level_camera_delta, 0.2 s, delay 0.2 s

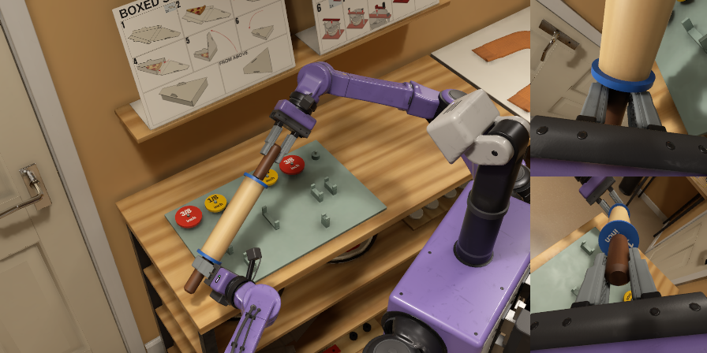R -31 1103 1117, -53 51 -68, -79 -59 18, 27. L -195 1254 913, -65 26 71, 54 82 19, 27. Base. Camera 1365, -3 73 69, 100 4 0

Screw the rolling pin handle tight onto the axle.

R501501500433564415494 L501499500501500500490
